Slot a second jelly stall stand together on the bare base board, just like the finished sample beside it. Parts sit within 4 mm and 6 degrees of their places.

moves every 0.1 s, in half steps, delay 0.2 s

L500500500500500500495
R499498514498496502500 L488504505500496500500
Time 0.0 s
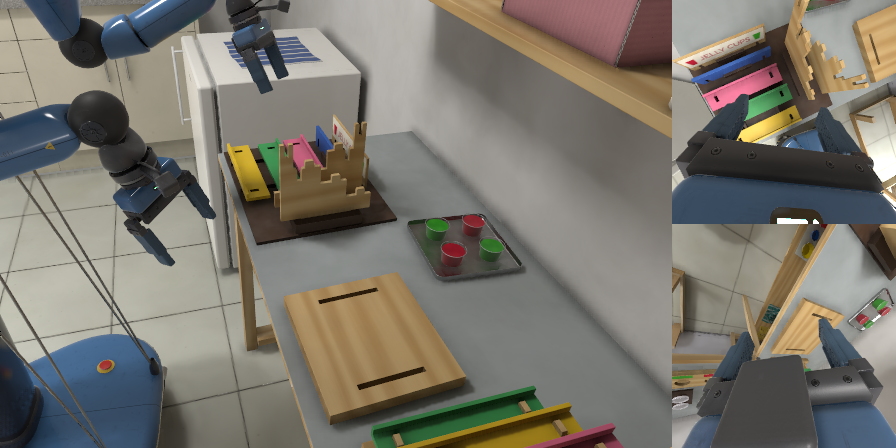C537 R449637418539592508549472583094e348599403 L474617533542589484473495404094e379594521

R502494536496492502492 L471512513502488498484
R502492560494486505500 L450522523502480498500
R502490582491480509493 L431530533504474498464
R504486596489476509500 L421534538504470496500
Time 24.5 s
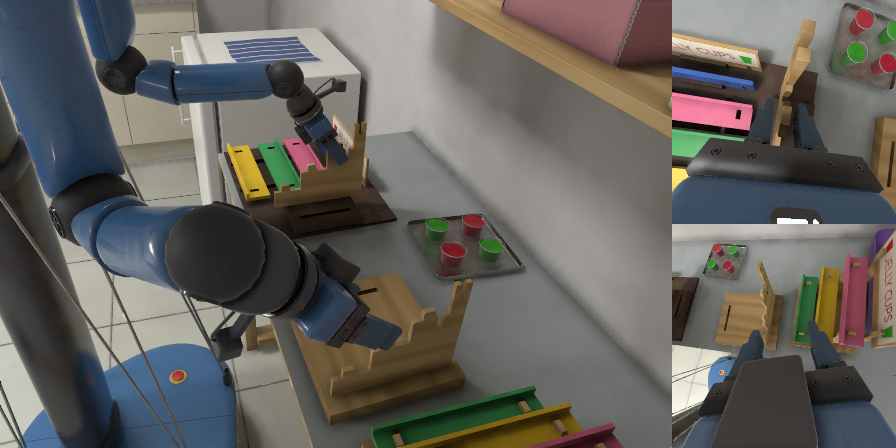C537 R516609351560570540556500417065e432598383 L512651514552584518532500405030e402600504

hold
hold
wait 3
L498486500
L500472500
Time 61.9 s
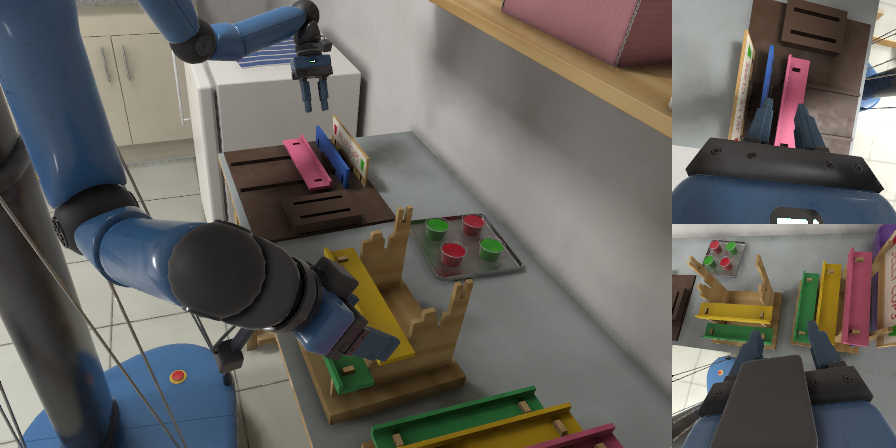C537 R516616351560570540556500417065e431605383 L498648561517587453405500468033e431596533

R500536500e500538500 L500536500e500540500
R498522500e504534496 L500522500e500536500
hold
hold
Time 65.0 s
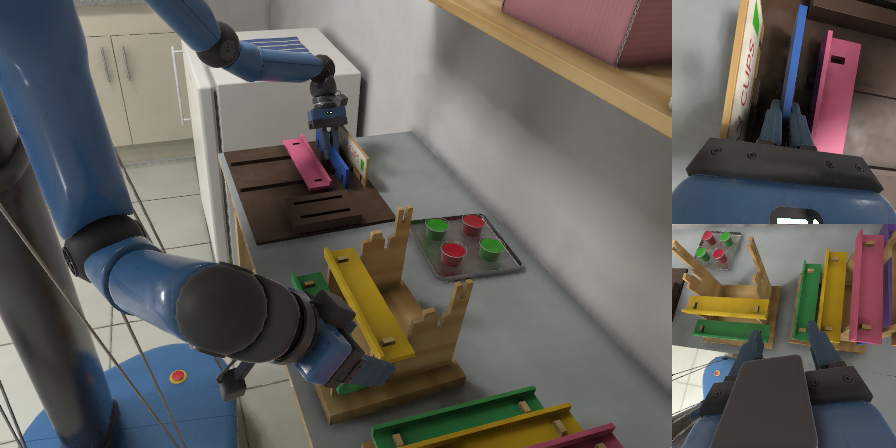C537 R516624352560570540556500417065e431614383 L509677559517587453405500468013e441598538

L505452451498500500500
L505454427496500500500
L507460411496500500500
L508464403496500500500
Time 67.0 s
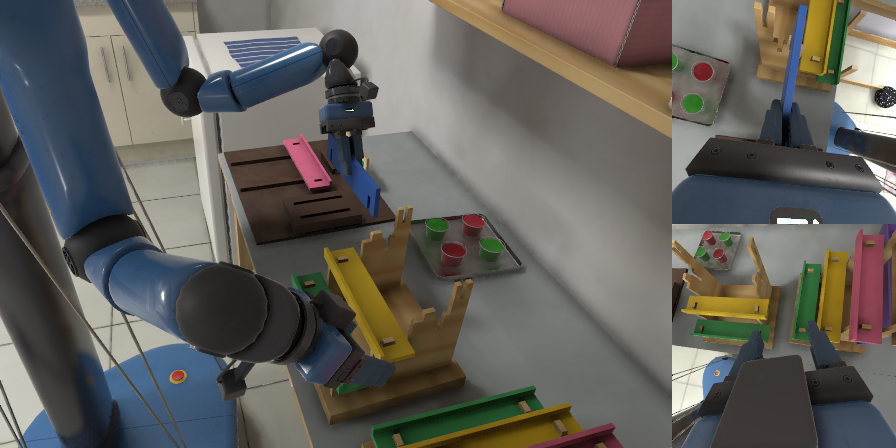C537 R516624351560570540556500417065e431614383 L517632461516584448406497467013e433610500

L526488401
L536494404502500500500
L543502407
L549508411502500498500
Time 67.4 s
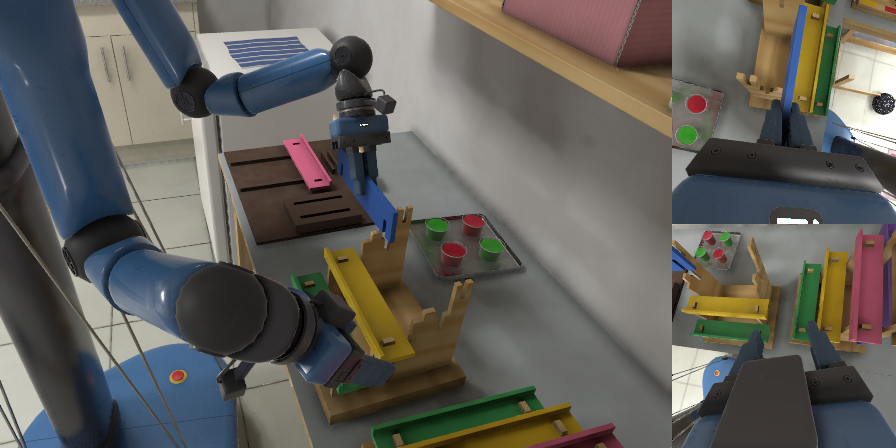C537 R516624351560570540556500417065e431614383 L523629438515585450406498467013e442605491

L552514416504500498500
L551518424
L547522433502500498500
L537526450502500498500
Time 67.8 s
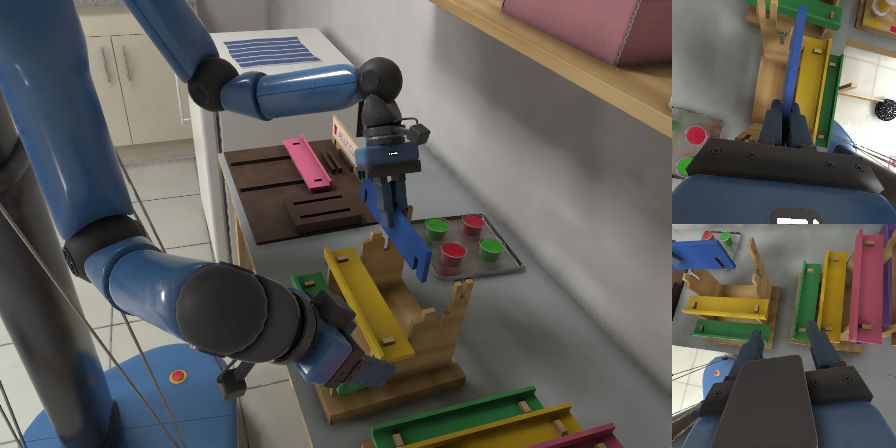C537 R516624351560570540556500417065e431614383 L535633419516586451406499467013e453595480

L525526469
L513520485
L506514497
L502506502502500500500
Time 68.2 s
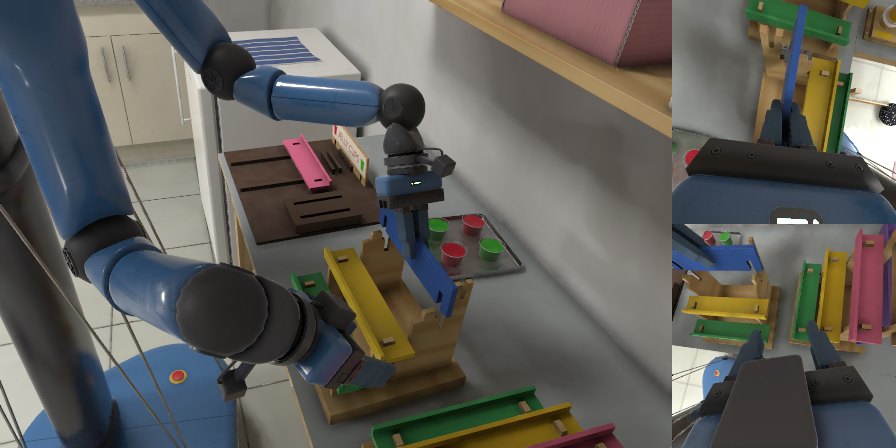C537 R516624351560570540556500417065e431614383 L540638410516586452405499467013e459588475

hold
hold
hold
hold
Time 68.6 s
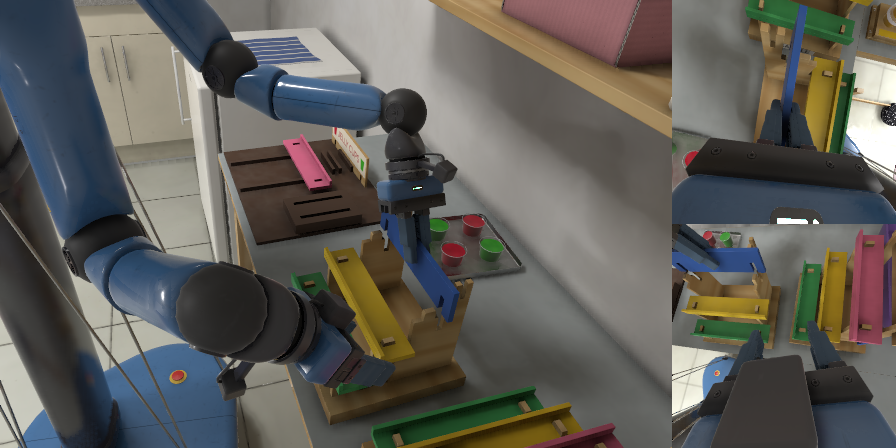C537 R516624351560570540556500417065e431614383 L541639411516587453405500467013e460587474

L500500502
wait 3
L500500500
L500504500
L500508500498500500500
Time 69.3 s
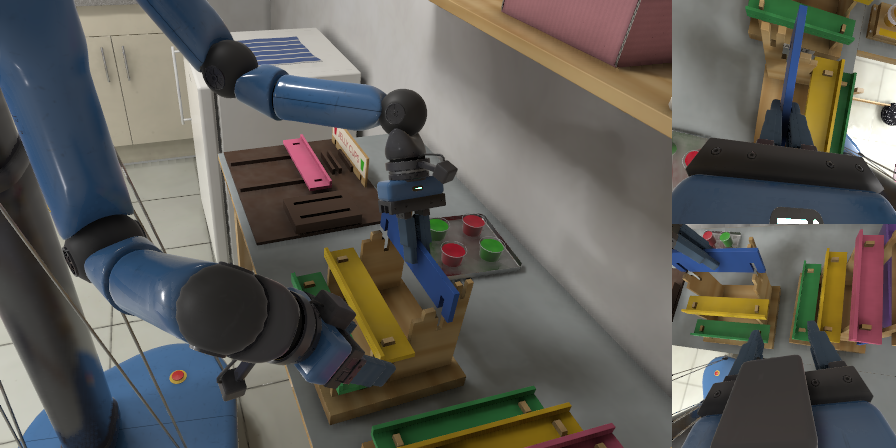C537 R516624351560570540556500417065e431614383 L541639411516587453405500467013e460587474

L500510500
L500510500
L500508500
L500508500
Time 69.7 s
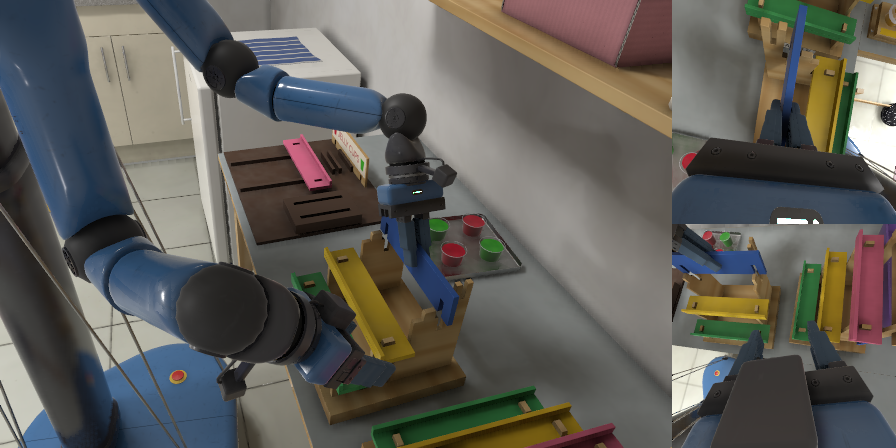C537 R516624351560570540556500417065e431614383 L541641411516586452405499467013e460587474

L498508500
L498510500
L500512500
L500512502
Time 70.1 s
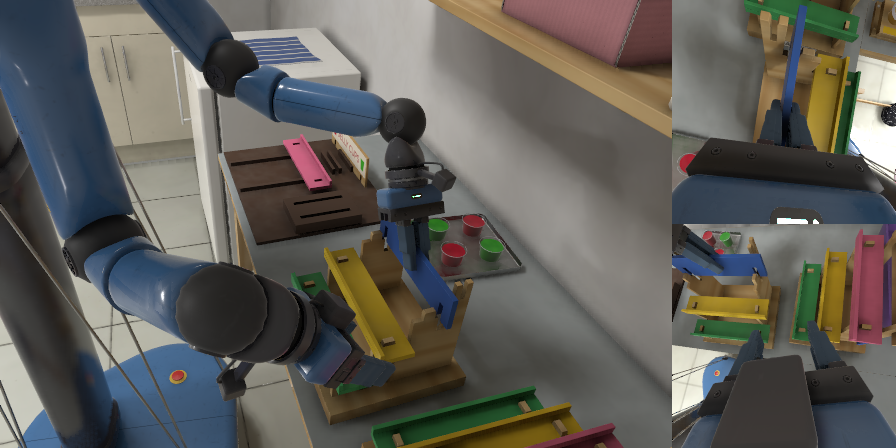C537 R516624351560570540556500417065e431614383 L541643411516586452406500467013e460587474

L498512502
L498514502
L498516502
L498514502
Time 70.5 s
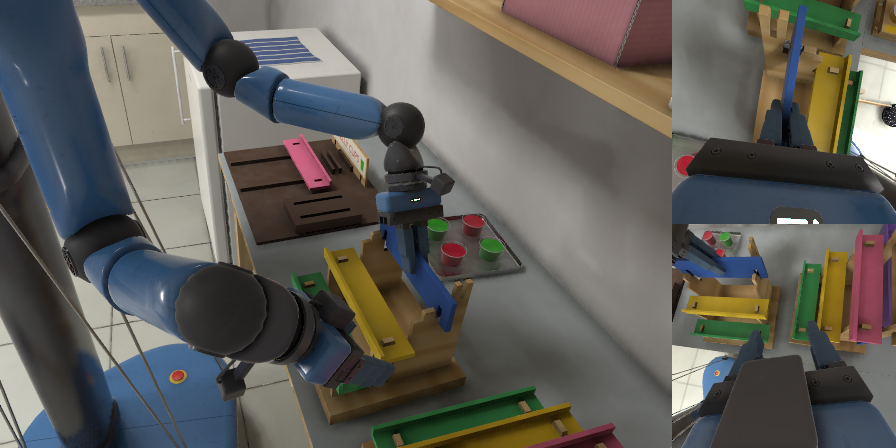C537 R516624351560570540556500417065e431614383 L541645411516586452406499467013e460587474

L498514502
L498514502
L500514502
L500514500
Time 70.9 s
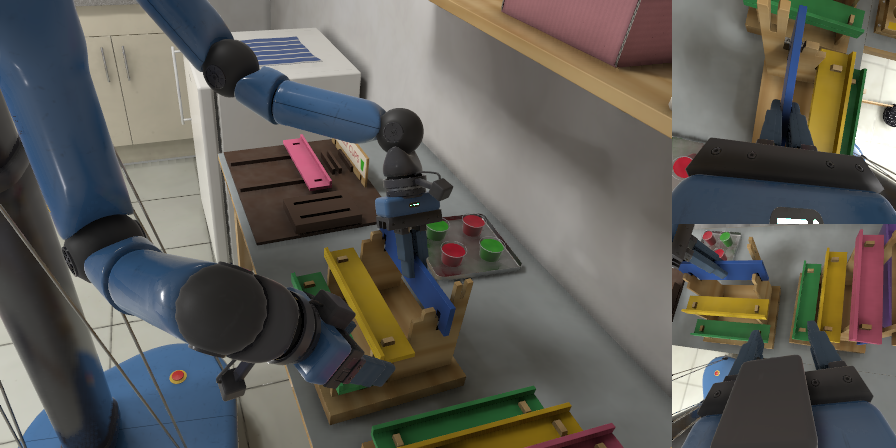C537 R516624351560570540556500417065e431614383 L541648411516586452406499467013e460587474

L498512502
L498512502
L498512502
L498512502
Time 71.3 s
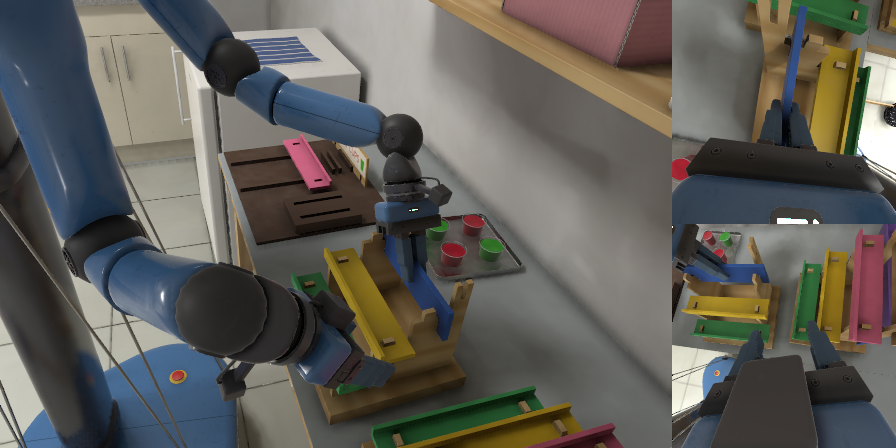C537 R516624351560570540556500417065e431614383 L541650411516586452406499467013e461586474

hold
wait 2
L498504502
L498508502
L498512502
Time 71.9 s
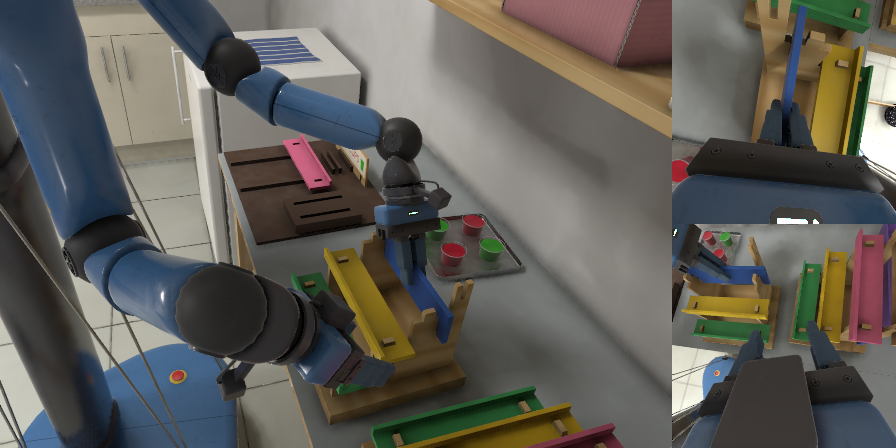C537 R516624351560570540556500417065e431614383 L541651411516586452406500467013e461586474

L498514502
L498512502
L500510500
L500510500
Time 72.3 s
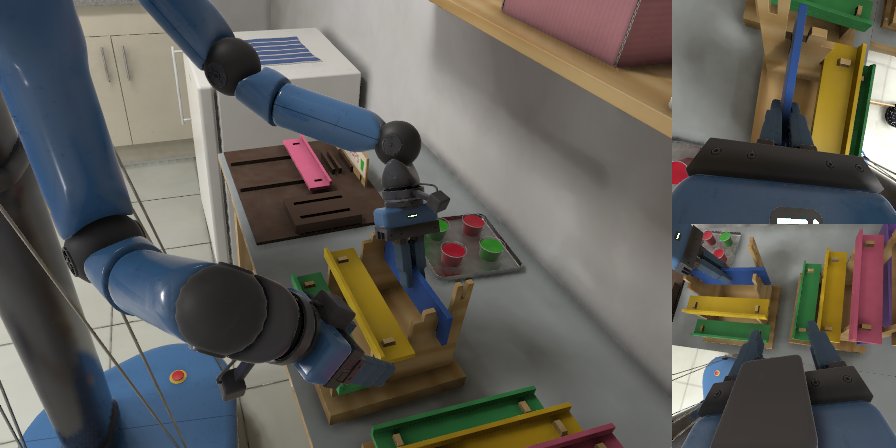C537 R516624352560570540556500417065e432614383 L541653411516586452406499467013e461585474

L500510500
L498510502
L498512502
L498514502
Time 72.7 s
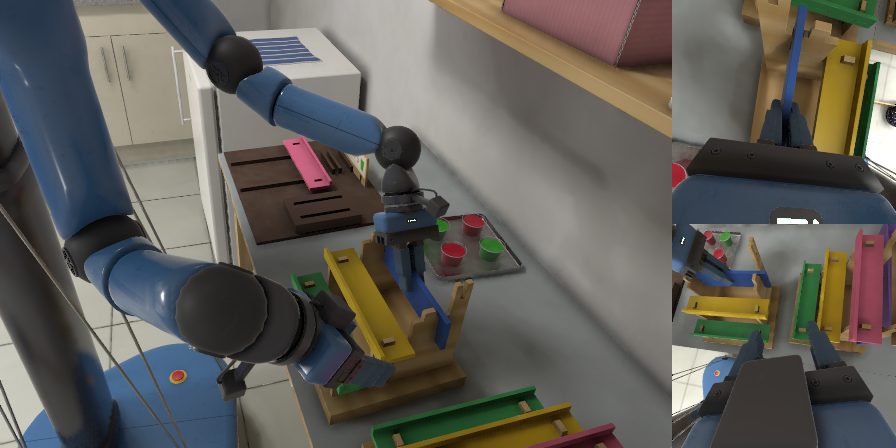C537 R516624351560570540556500417065e431614383 L541655411516586452405500467013e462584473

L498514502
L498510502500500500500
L498510502
hold
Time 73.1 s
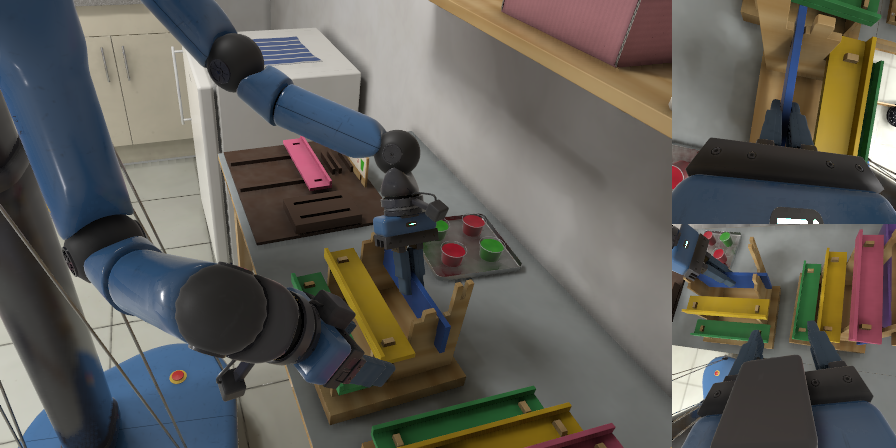C537 R516624351560569540556500417065e431614383 L541656411516586452405500467013e463583473

hold
L498508502500500500518
L498506502
L498504502
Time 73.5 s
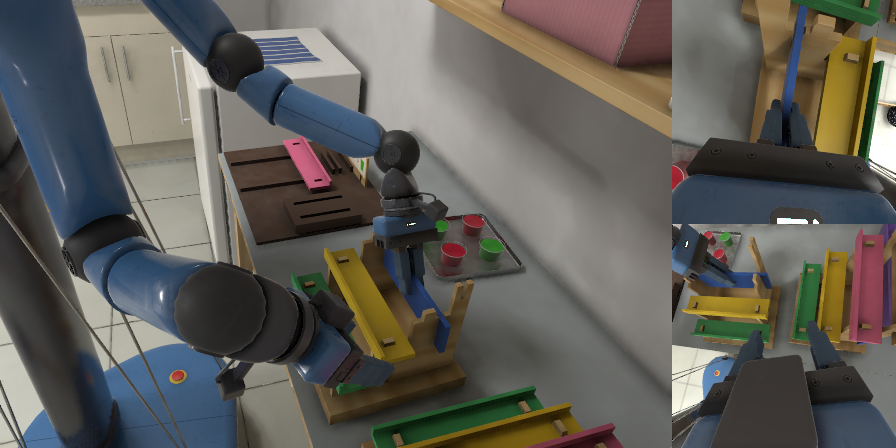C537 R515624351560569540556500417065e431614383 L541656411517586452405500467013e463584473

hold
L500496500
hold
hold
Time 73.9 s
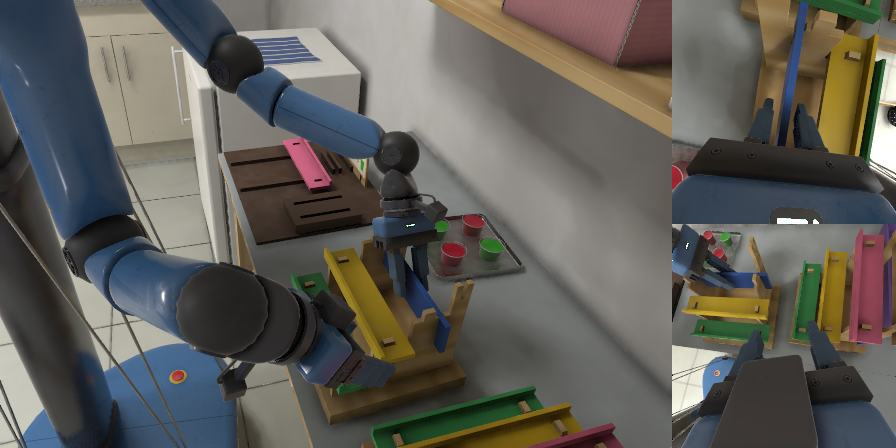C537 R516624351560570540556500417065e432614383 L541657411516586452405500467031e462584473

L500498500
hold
hold
L500482500
L500464500
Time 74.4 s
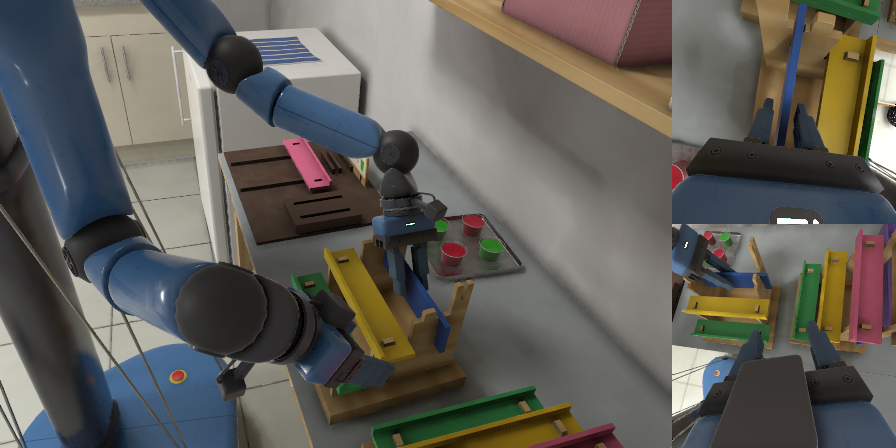C537 R516624351560570540556500417065e431614383 L541656411516586452405500467031e462584473

L500446502
L501432506502502500500
L508426517506508497500
L519428530509516493500
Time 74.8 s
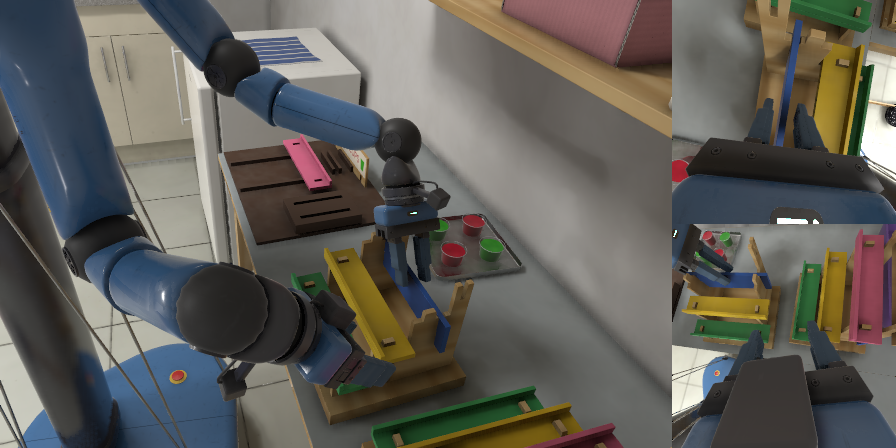C537 R516624351560570540556500417065e432614383 L541647411517586452405500467031e460587475

L531442549515528490500
L541462568521538488503
L549484581526546483500
L550502591530550481506
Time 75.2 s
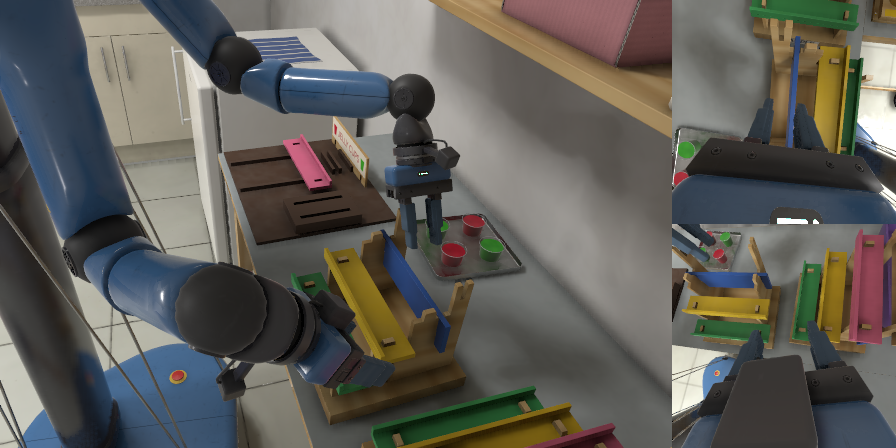C537 R516624351560569540556500417065e431614383 L546633420515590458402509484031e465583477

L546512598530554483500
L538520601531556485509
L523524604531556487500
L509526606533558489503
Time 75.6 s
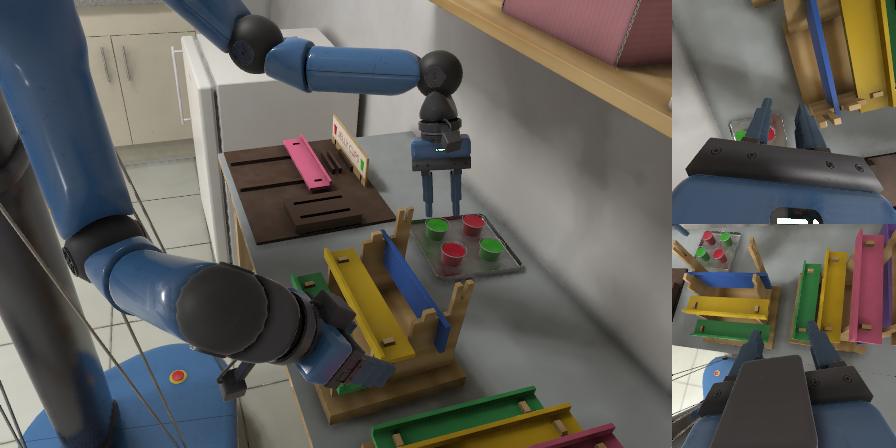C537 R516624351560570540556500417065e431614383 L556634441513596473406520526040e473575482

L495528605531558493500
L479528605530556497504
L466526602530554499500
L458526599530554503505
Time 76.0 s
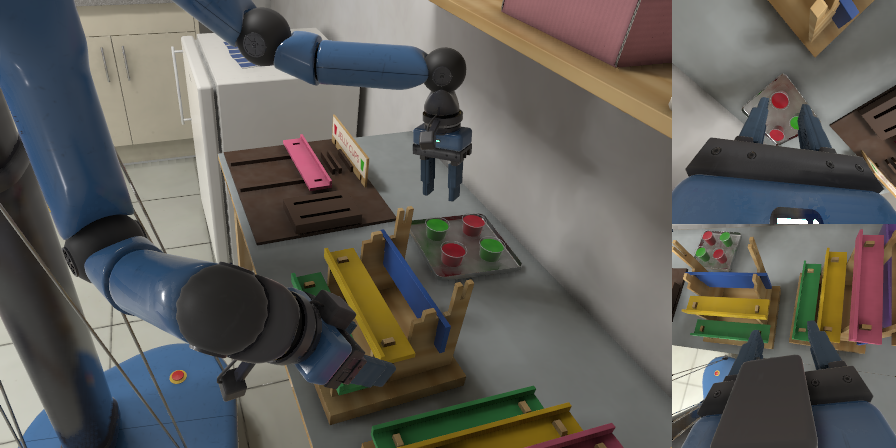C537 R516624351560570540556500417065e431614383 L557640465512599491428515568047e471580489

L449524596529554505500
L443522592527552509505
L437520591527552513500
L433518587528554515504
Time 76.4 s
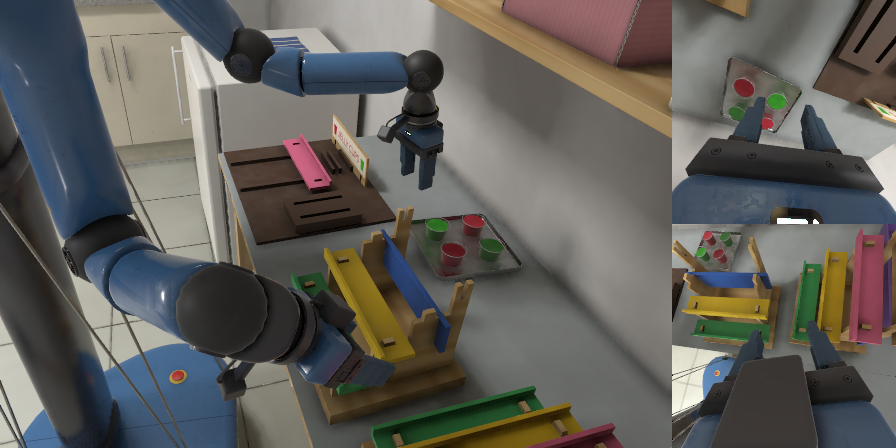C537 R516624351560570540556500417065e432614383 L547646487509599509462495593057e461592495

L428516582528554519500
L424512580527552523503
L420510581525552528500
L420510579525552532500
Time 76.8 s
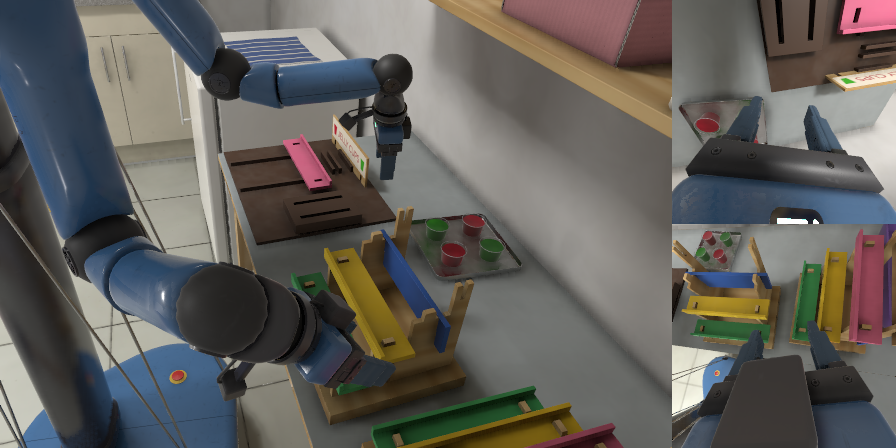C537 R516624351560570540556500417065e432614383 L529650508502596528510472595064e449602499

L422510580524552536500
L424512582522552540505
L428516584521550544500
L434518585519548548500
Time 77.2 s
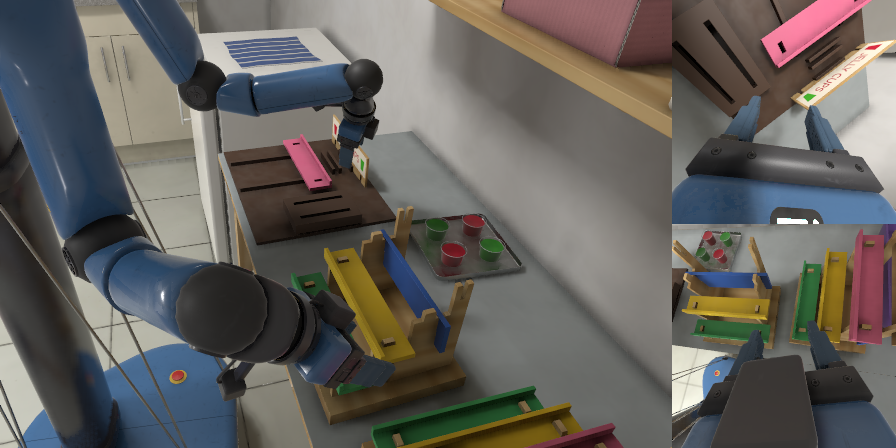C537 R516624351560570540556500417065e432614383 L514652524494590543549465580069e437608503

L440520585517544549500
L446524582515542547500
L453530575514536543500
L462534564512528535500
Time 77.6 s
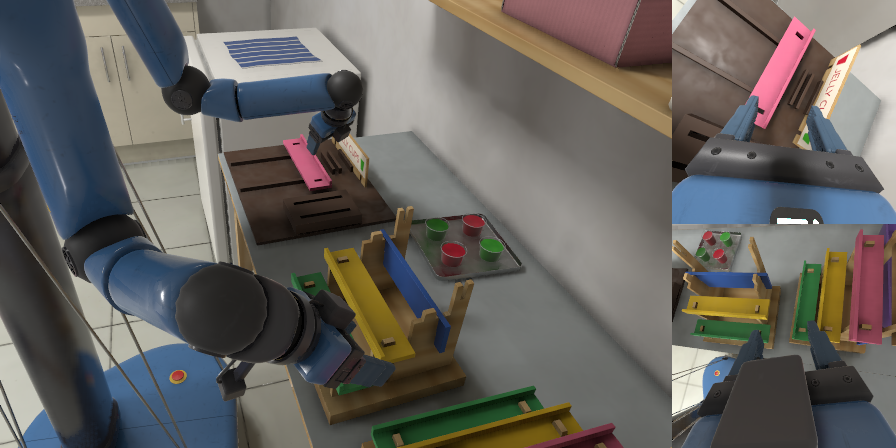C537 R516624351560570540556500417065e431614383 L499656542482579559583480552069e429611505

L473536549506520523500
L481534534503512514500
L490528521503506506500
L497518510502502502500
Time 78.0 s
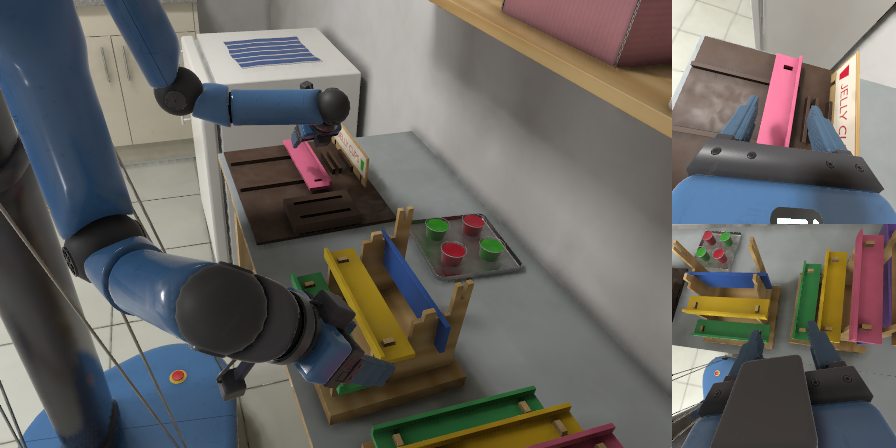C537 R516624351560570540556500417065e431614383 L491664555477570568594499534069e426612507

L498508504
hold
hold
hold
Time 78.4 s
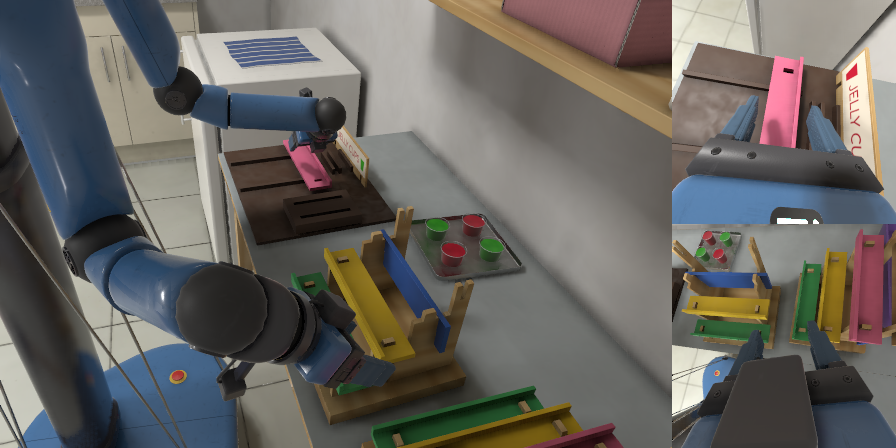C537 R516624351560570540556500417065e431614383 L491667558476568569595500532069e427612507

hold
L498512504
L497524508
L495532513
L496538517
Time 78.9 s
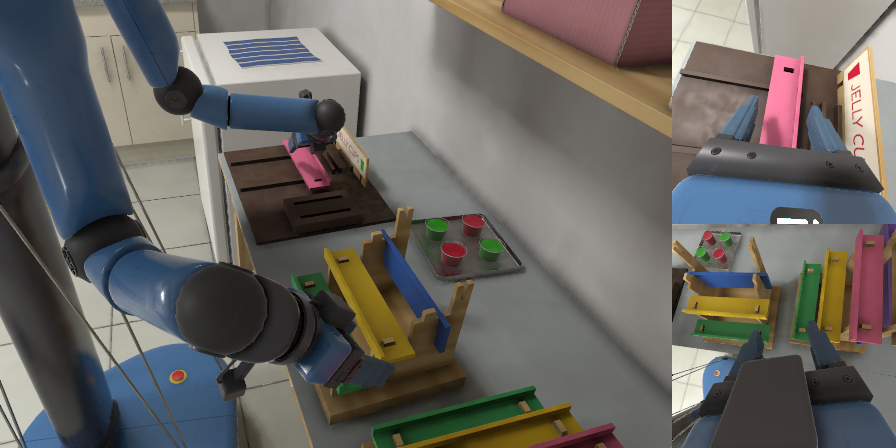C537 R516624351560570540556500417065e431614383 L490670559476568569595500532069e427612508

L496538517
L495534513
L495526511
L497518508
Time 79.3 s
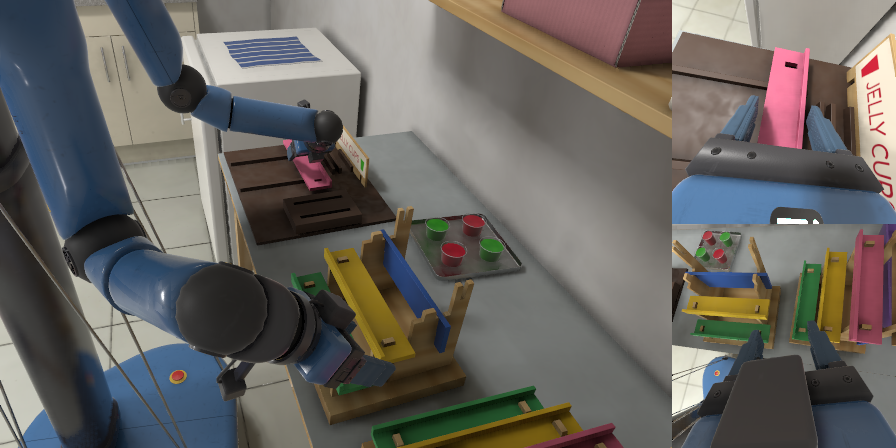C537 R516624351560570540556500417065e431614383 L489678562476568569595500533069e429611509

L498510504
hold
hold
L500498498500500500480
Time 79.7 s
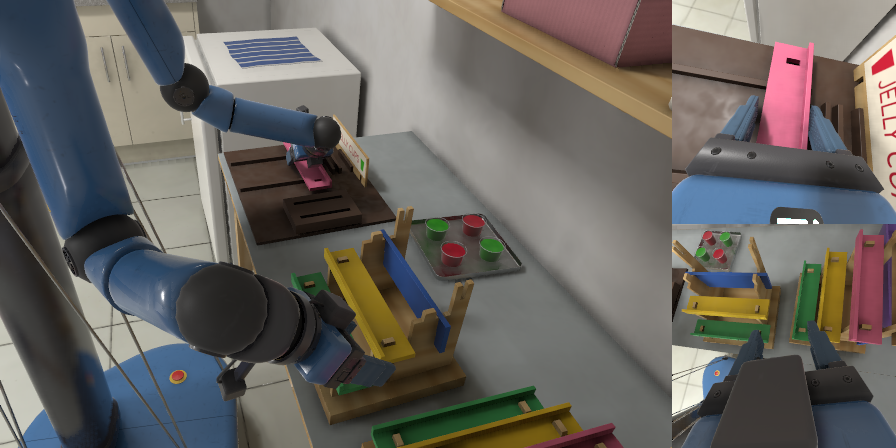C537 R516624351560570540556500417065e431614383 L489681563476568569595500532069e430611509

hold
L500500500
hold
hold
hold
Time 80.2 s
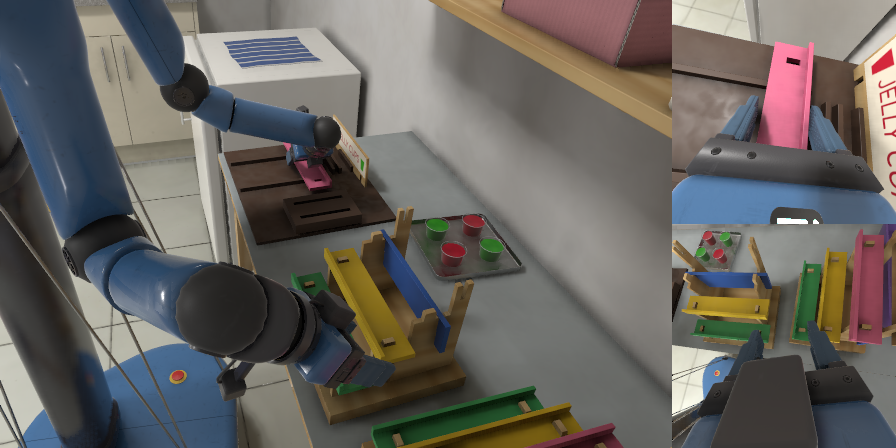C537 R516624351560570540556500417065e431614383 L489681563476568569595500532060e430611509

hold
hold
L498484498500498498500
L495468494498496496500
L488456481495488490500
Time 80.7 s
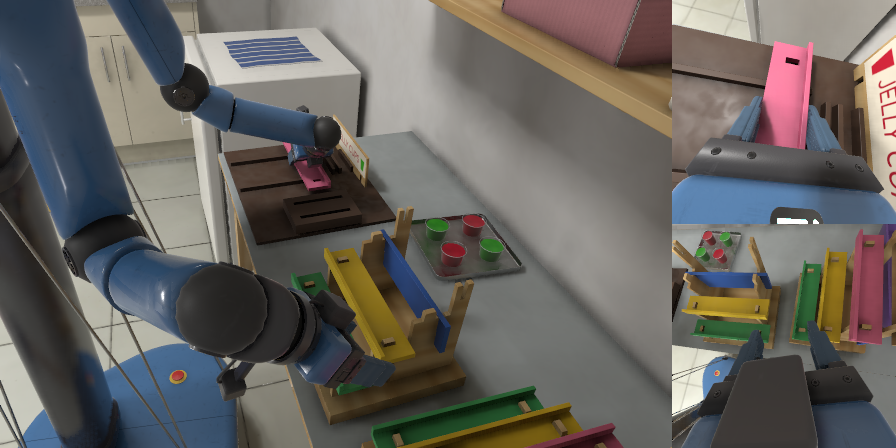C537 R516624351560570540556500417065e431614383 L489679563476569569594499533059e429611509

L478446466494478484500
L466450447492468477500
L457460432487458469500
L452470421484450465500
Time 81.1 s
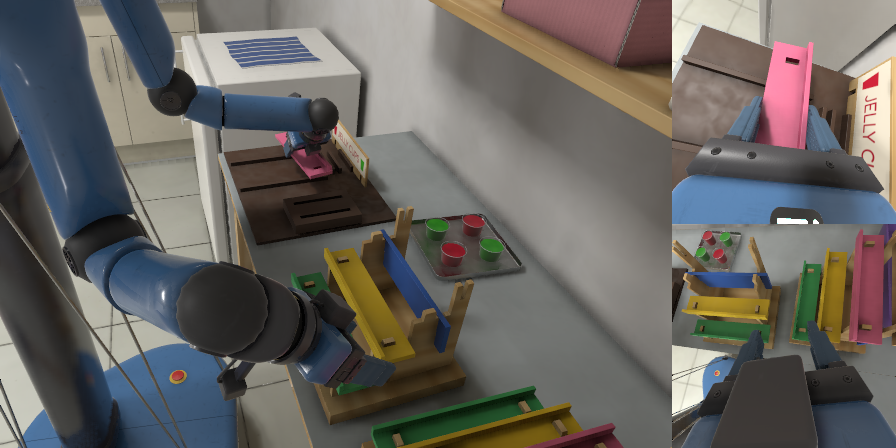C537 R516624352560570540556500417065e432614383 L484669555475575561587490548059e420613507

L449478415482448464500
L451482413482446462500
L453486412482444462500
L459488410480442464500
